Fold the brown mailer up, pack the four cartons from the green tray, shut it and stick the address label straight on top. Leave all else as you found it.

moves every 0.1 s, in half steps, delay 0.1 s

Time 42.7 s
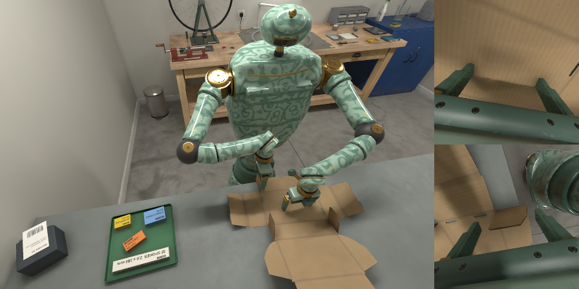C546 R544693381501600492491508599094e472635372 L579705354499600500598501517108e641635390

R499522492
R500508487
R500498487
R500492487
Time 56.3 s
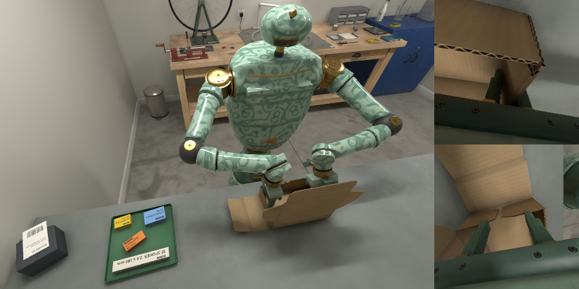C546 R547687354501600499485501599062e475631369 L605700358511591460599494515016e665635404

hold
hold
L500500500500498497495
hold
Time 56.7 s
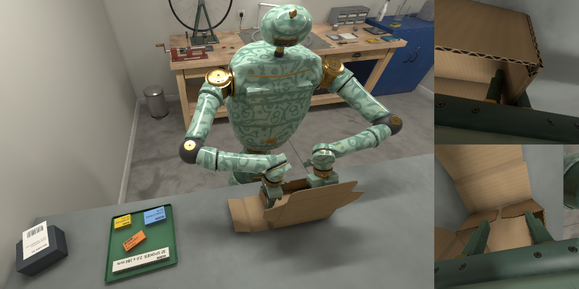C546 R547687354501600499485501599062e475631369 L605701358511591459599494515015e666635404

hold
hold
hold
hold
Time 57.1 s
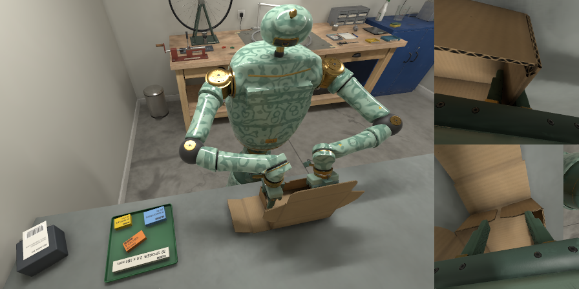C546 R547687354501600499485501599062e475631369 L605700358511591459599495516013e666636404

hold
hold
hold
hold
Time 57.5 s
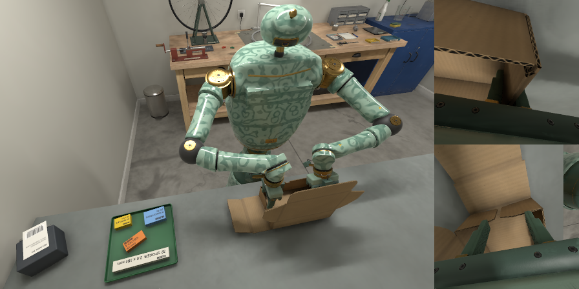C546 R547687354501600499485501599062e475631369 L605701358511591459599495516012e666636404

hold
hold
hold
L502502501495500496500
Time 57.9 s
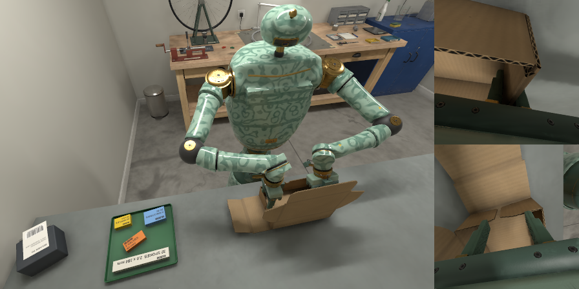C546 R547687354501600499485501599062e475631369 L605701358512591459599494516012e666636404

L502504501491500495500
L502506501490500497500
L500508500490502497500
L500510500491500495500
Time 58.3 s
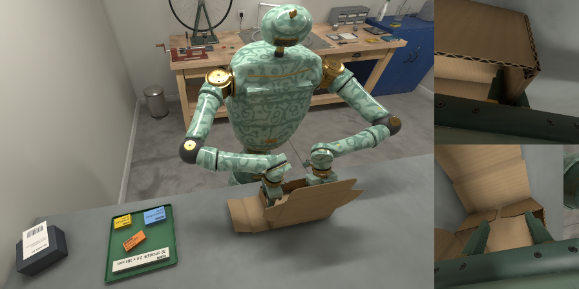C546 R547687354501600499485501599062e475631369 L605701358512589455599495516012e666637405

L502510501494500495496
R500500500 L502514501
L503516503
L504520501
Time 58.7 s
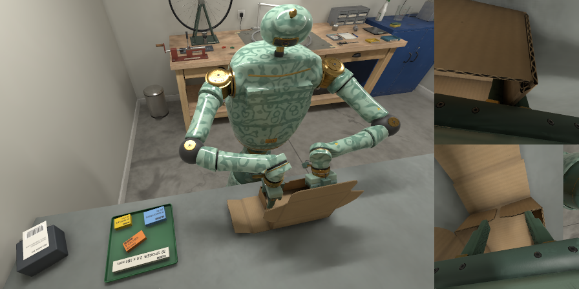C546 R547687354501600499485501599062e475631369 L605702358512587451599495515011e666638405

L504522501
L504524501
L506526502
L506528502
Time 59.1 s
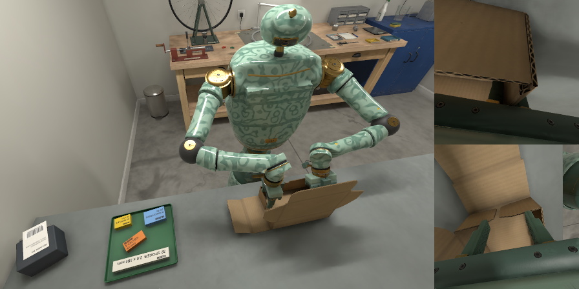C546 R547687355501600499485501599062e475631369 L605702357511586451599496515011e666638406

L506530502
hold
hold
hold
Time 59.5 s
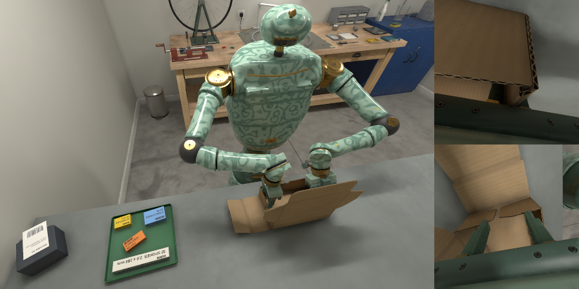C546 R547687355501600499485501599062e475631369 L605702358512587451599496515011e666638406

hold
hold
hold
hold
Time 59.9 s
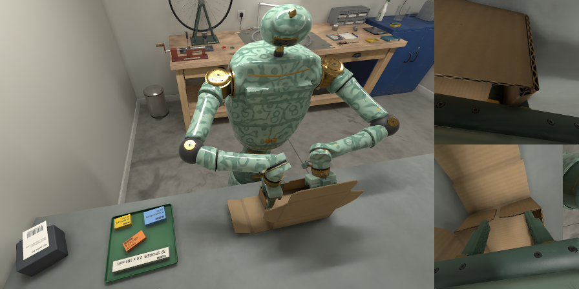C546 R547687355501600499485501599062e475631369 L605702358512587451599495516011e666638406

L504526501
hold
hold
hold
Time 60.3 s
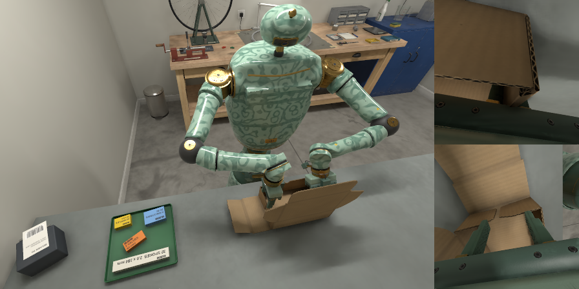C546 R547687355501600499485501599062e475631369 L605702358512587451599495516011e666638406

L504528501
hold
L504530501
hold
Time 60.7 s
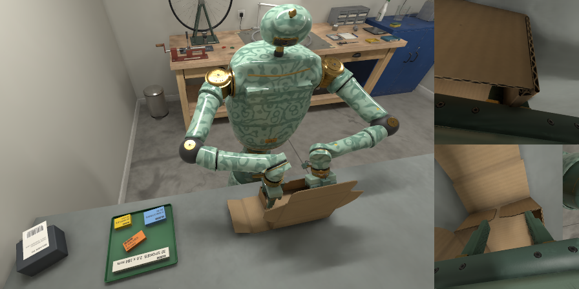C546 R547687355501600499485501599062e475631369 L605703358512587451599496516011e666638406

hold
R487472494500512497496 L504526501
R471450491500526494486 L504522501
R460460485499544492500 L504520501
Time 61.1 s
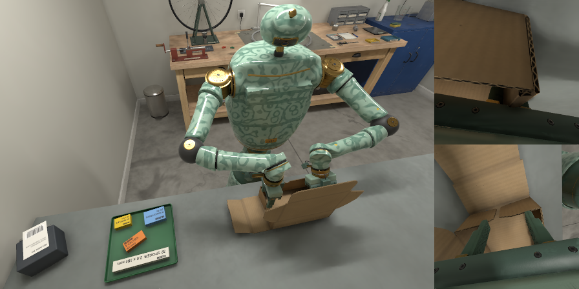C546 R546685354502600499488501599058e474629369 L605703358512587452599496516011e666638406

R459490483499556492491 L504516501
R457504479501562490500 L504514501
R459508481501562490491 L504512501
R457506479501562490500
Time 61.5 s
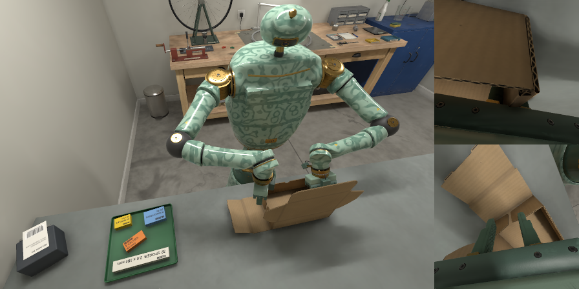C546 R538680351508600497525501597039e463625373 L605703358512587452599496516011e666638406

R459506481499564489490
R457506479498564490500
R457508479498562490491
R457508479499562489500
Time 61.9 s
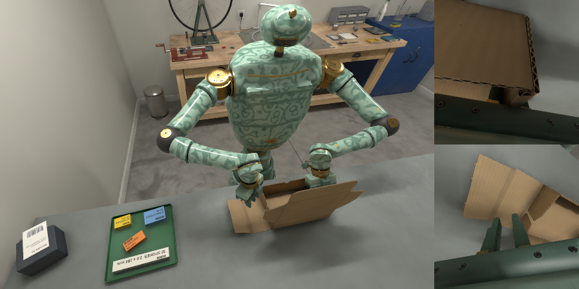C546 R529682347513599492566497575020e454625378 L605703358511587452599496516011e666638406

R457508479499562489489
R454508480499562489500
R449512480499558489500
R435532481501540490500
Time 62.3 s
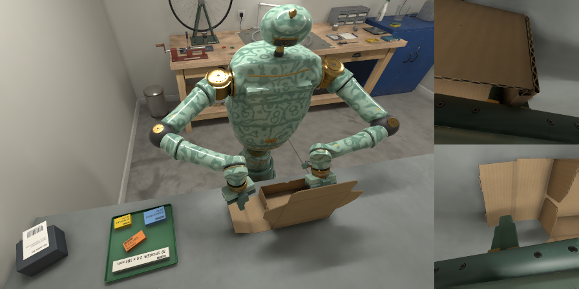C546 R520683342516598485592491538000e447625384 L605703358511587452599496516011e666638406

R426550482501520490500
R448564490501506493500
R480566496
R503556500
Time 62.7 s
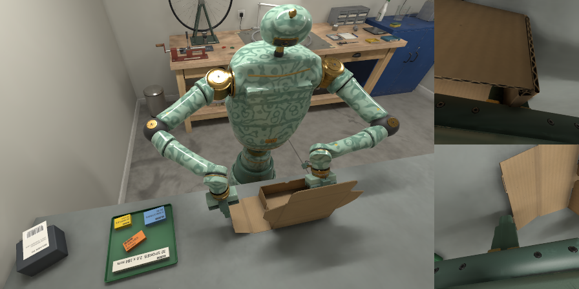C546 R507693339520596483597483520000e440627392 L605703358511587452599496516011e666638406

R507542501
R504522501
R502508501
hold
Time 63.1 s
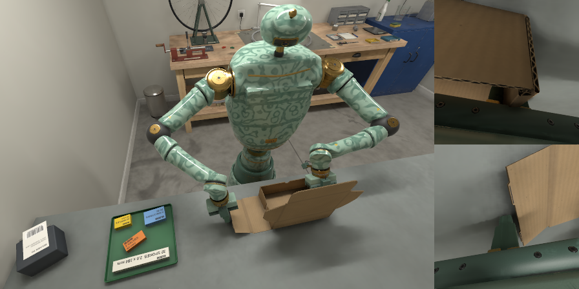C546 R508702339520596483597483520000e441631392 L605703358511587452599496516011e666638406

hold
R510500501
R519496503500498500500
R530472505
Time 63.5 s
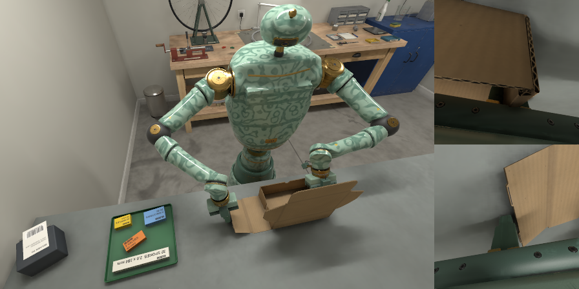C546 R509702339520596483597483520000e442631392 L605703358511587452599496516011e666638406

R537446506
R550432509501500498500
R560430509
R566432512
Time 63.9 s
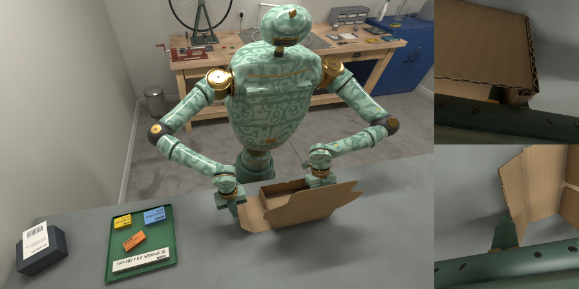C546 R517691341521596483596483521000e444629389 L605703358511587452599496516011e666638406

R569440511
R566448512
R565456510
R569466511
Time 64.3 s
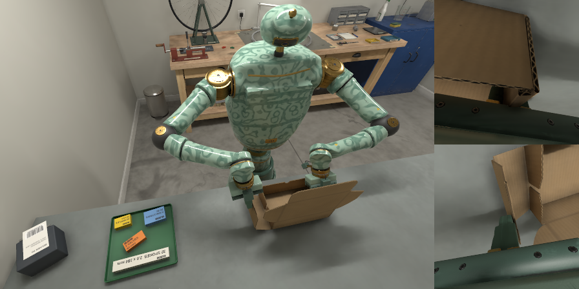C546 R530679343520596483596483521000e450625381 L605703358511587452599496516011e666638406

R571476513498502499500
R565488513496502499500
R555500510493500496522
R543514508490500497500
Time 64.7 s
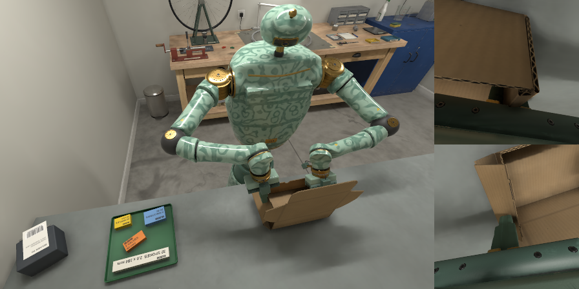C546 R543674346521596481597483520000e460624374 L605703358511587452599496516011e666638406

R533524507487502497540
R520530507486502498528
R509536505487502497520
R505540504487502497500
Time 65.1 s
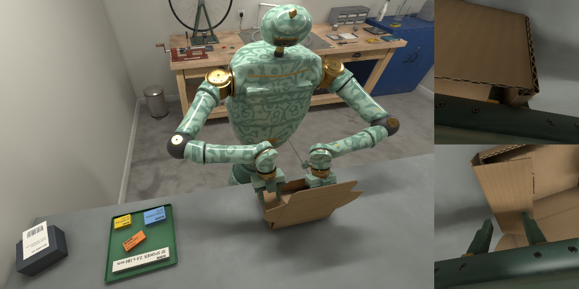C546 R549679347523593472596483520064e465628373 L605703358511587452599496516011e666638406

R504540501487502500505
R514536499488500508500
R520532496491500513490
R515524495494500513500
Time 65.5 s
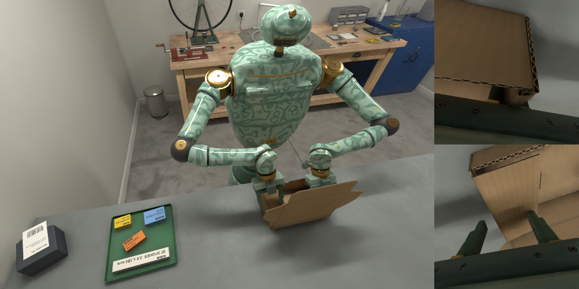C546 R552687348521591463597486521072e466634374 L605703358511587452599496516011e666638406

R505518497497500513491
R500514500498500512500
R500516500498500512495
R497524500498500512500
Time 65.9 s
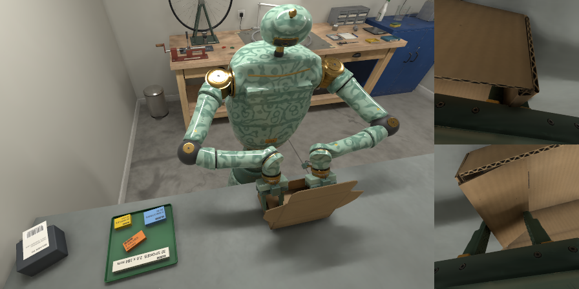C546 R553690347513591461598495521053e473636372 L605703358511587452599496516011e666638406

R493530499498500512495
R488532498498500512500
R490530497498500512493
R491522498
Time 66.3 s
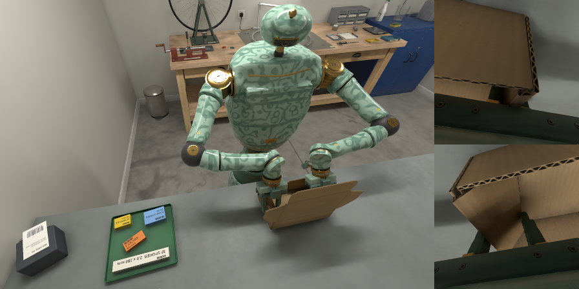C546 R551696347505591460598503521041e476638372 L605703358511587452599496516011e666638406

R496514499499500504497
R494510498
R496510499499500502497
R494510498
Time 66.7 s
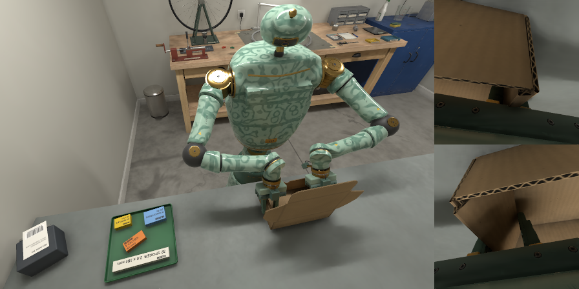C546 R551699347503591459598506521037e477639372 L605703358511587452599496516011e666638406

R493510499502500501495
R491508498
R493506499500500503495
R493506499
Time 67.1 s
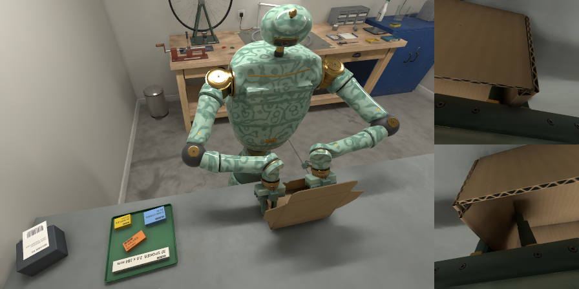C546 R550700346504591459598506521030e476639373 L605703358511587452599496516011e666638406

R493506499499502502495
R491504498
R491502498499500502494
R491500498
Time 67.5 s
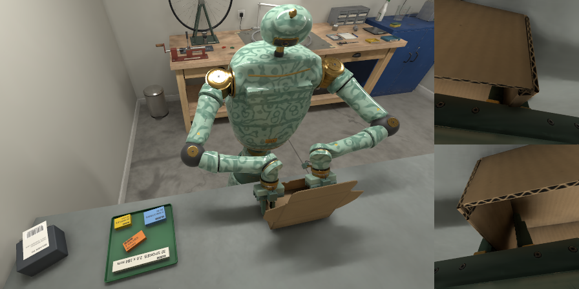C546 R549700346504591459598505521022e475639373 L605703358511587452599496516011e666638406

R491498498497502503493
R490496497497502503500
R491496495
hold
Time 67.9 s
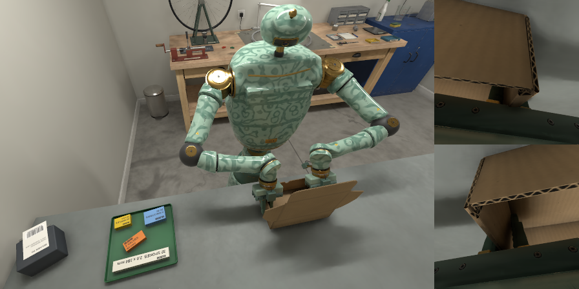C546 R548700346505591458598505521017e473639373 L605703358511587452599496515011e666638406

R494496495497500503494
hold
hold
hold
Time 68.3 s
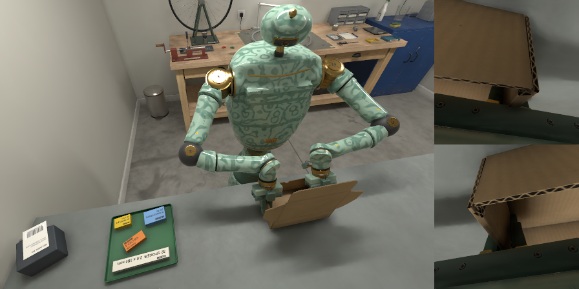C546 R548700346505591458598504522013e473639374 L605703358511587452599496515011e666638406

hold
hold
hold
hold
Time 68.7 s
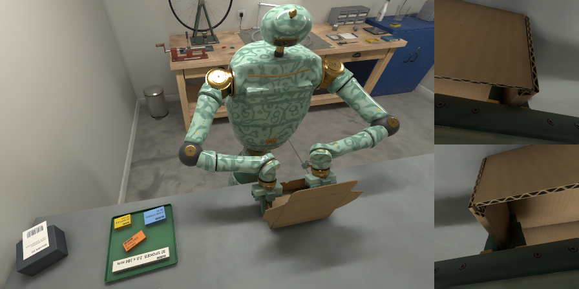C546 R548700346505591458598505522012e473639374 L605703358511587452599496515011e666638406

hold
hold
hold
hold
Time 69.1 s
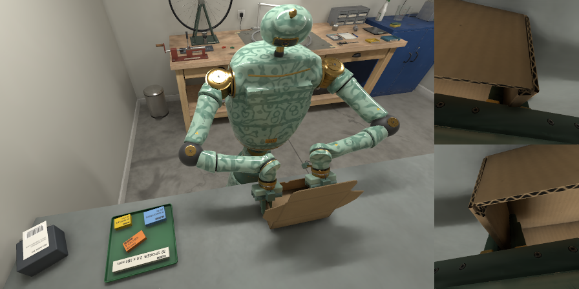C546 R548700346505591458598505521012e473639374 L605703358511587452599496515011e666638406

R497500497496502502500
R500502497492500501500
R500504497489500501500
R500508500489500501500
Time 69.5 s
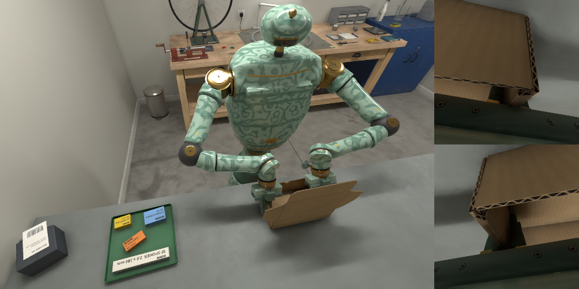C546 R548700346505589455598505522012e473640374 L605703358511587452599496515010e666638406

R500510500490500502500
R500514500493500502497
R497516500496500502505
R496518502
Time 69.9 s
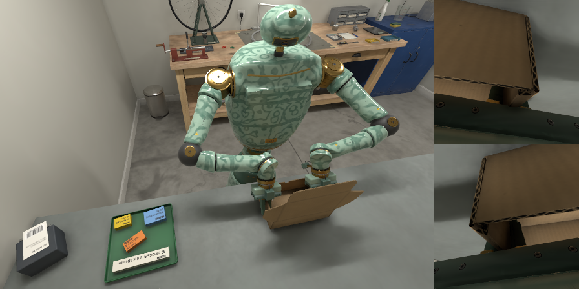C546 R548701346507587451598504522011e472641375 L605703358511587452599496515010e666638406

R494522500498502506500
R494524500
R494526500
R494528500
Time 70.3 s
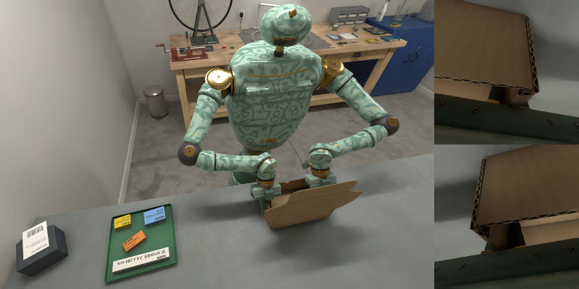C546 R548701346508587451598504522011e472641375 L605703358511587452599496515010e666638406

R494530500
R494530500
hold
R496528499
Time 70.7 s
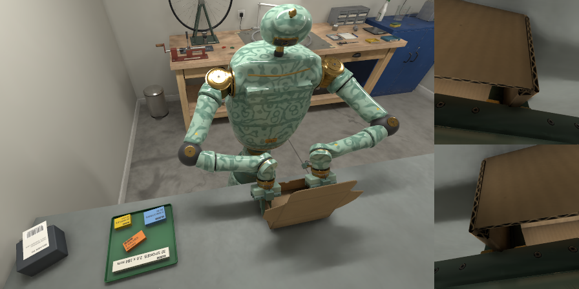C546 R548701346507587451598504521012e472642375 L605703358511587452599496515010e666638406

hold
hold
hold
hold
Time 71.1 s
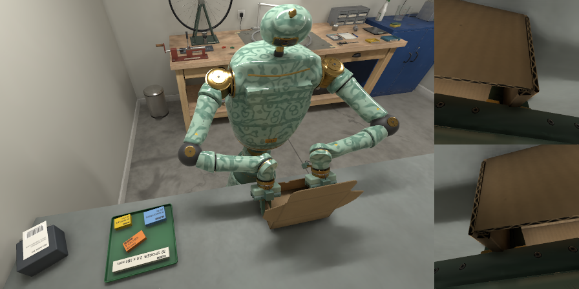C546 R548702346507587452598504521011e472642375 L605703358511587452599496515010e666638406

R498514499497500503500 L506508502
R500502497500500500500 L505504504500500494500
R500500497
R500500497497500503525 L506502502500500494525
hold
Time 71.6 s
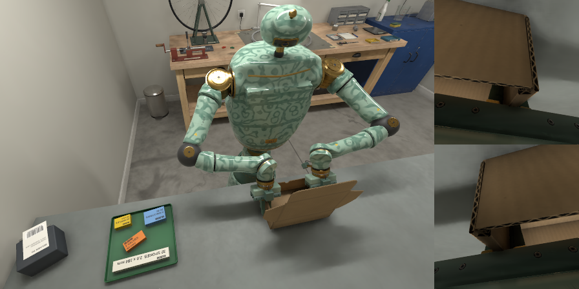C546 R548702346509588453598502521010e471642375 L605703358511587452599496516010e666639406

hold
hold
hold
hold
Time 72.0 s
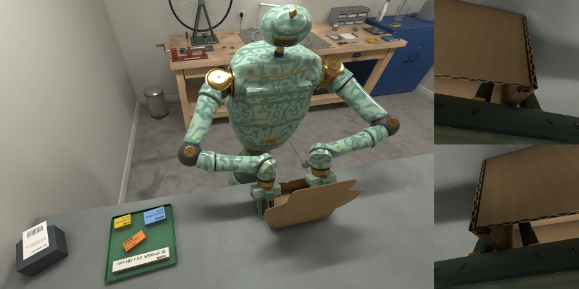C546 R548701346507587452598504521036e472641375 L606702358512587453599494515035e666638406

R499464517507500498503e492476491 L498478514502498501500
R496424533515502497505e485454484 L496450526506494505504
R493400539520502498500e486438480 L495430530510492506500
R489400535524502499505 L496428533515492507500
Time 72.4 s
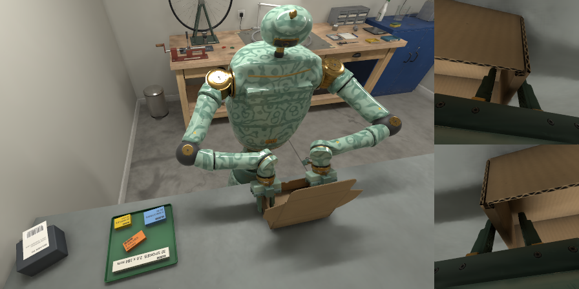C546 R547694349508590457598502521041e470637374 L605698360512588455598495517040e667636405

R465408523523502501500 L499428528518494507500
R439422513519502503508 L509434526519496506500
R417436508513502503500 L529448530520498504500
R407444505509502502507 L551464536517500504503
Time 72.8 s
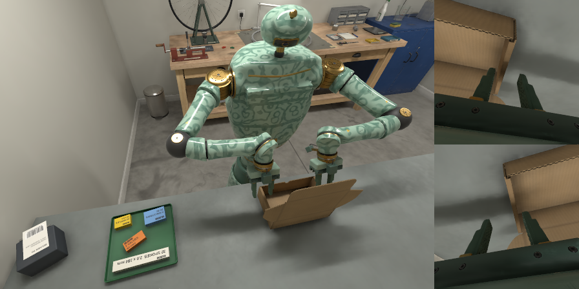C546 R540676354507595470598500521054e463624373 L606683367509593465598498521039e670627404

R404452502507502501500 L567480536516500503500
R402458501507502501508 L571488534513498503500
R397468501507502501500 L571492534512498502500
R394476501507502501509 L571494534512500502500
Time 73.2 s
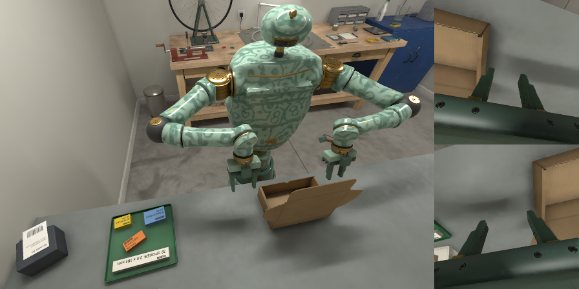C546 R520666354505597475598500520069e445616383 L618678373507597476598498521042e681621414

R392484503509502502500 L571494534512500502500
R392490503509502502508 L571494534512500502504
R391494502506502502500 L572494533512500502500
R389494500506502502508 L571492531513500500505
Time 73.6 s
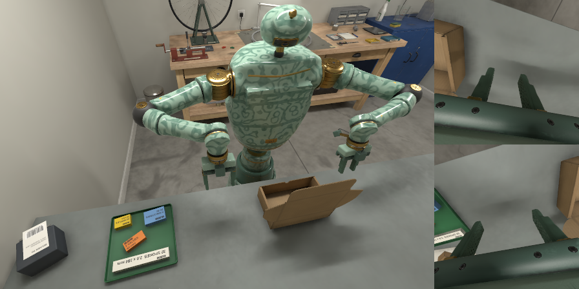C546 R498662354504598480598499519086e431612401 L633677380505598483598498520042e690618430

R391492502507502501500 L571492534513498500500
R392494500507502501508 L571492534512498502500
R394494501506502502500 L571494534512498502500
R394494501507502504508 L569494533512500502500
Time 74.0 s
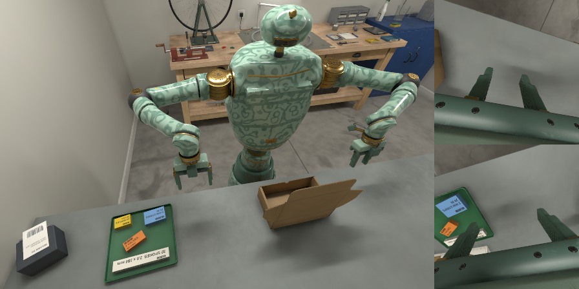C546 R475661354504599484598499518102e424608417 L648675387504600491598498521047e695614444

R394494501507502504500 L569494533510500501500
R399494501506502502500 L566494530510500501503
R435496502 L541496519
L515498507
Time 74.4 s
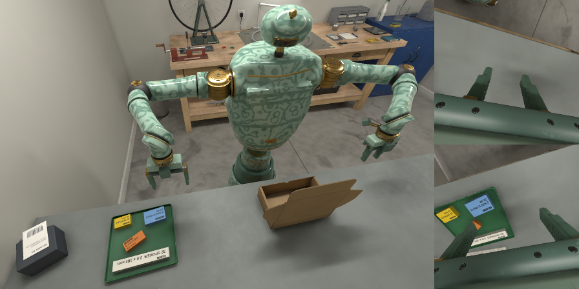C546 R453660354502599489599499517110e422606426 L662674393503600499598498521050e696611457

hold
hold
hold
hold
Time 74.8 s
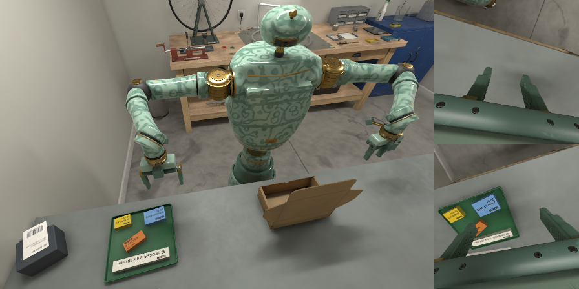C546 R450660354502599490599500516110e422606427 L664674394503600500598497520050e696610458

B502496500
B507486500
L498498499 B514472500
B520461500
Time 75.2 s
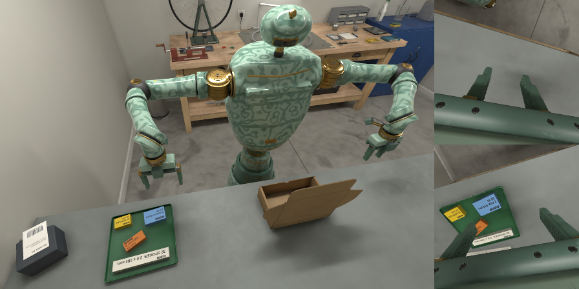C546 R449659353501599489599500516110e419606426 L662674393502600499598498521050e694610456

B524454500
B524453500
B521459500
B516470500
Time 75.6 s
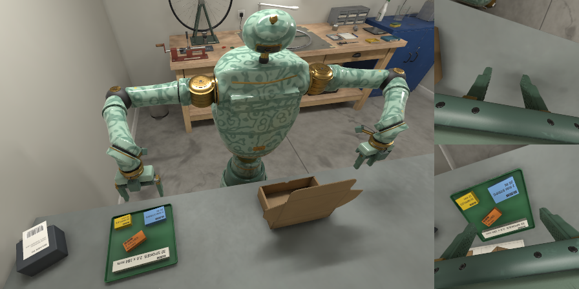C546 R432660340502599490599500516110e403606414 L645674381503600500598497521050e678610445

B508484500
hold
hold
hold
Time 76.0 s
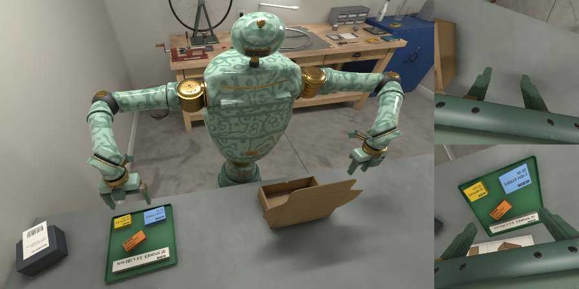C546 R425660335502599490599500516110e396606409 L638674375503600500598497521050e671610439

hold
R506542508504492501497
R516582521509486502500
R520602525509482502496
